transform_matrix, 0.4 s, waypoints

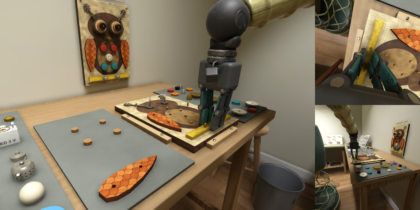R 505 -190 820, 0 0 -100, 100 2 0, 19. Camera 288 202 1008, 69 -64 -34, -67 -74 3
matrix: -0.023 1.000 0.001 0.505 1.000 0.023 0.003 -0.190 0.003 0.001 -1.000 0.820; gripper: 0.019

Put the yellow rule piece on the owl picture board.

matrix: -0.022 1.000 0.004 0.504 1.000 0.022 0.011 -0.190 0.011 0.004 -1.000 0.819; gripper: 0.034
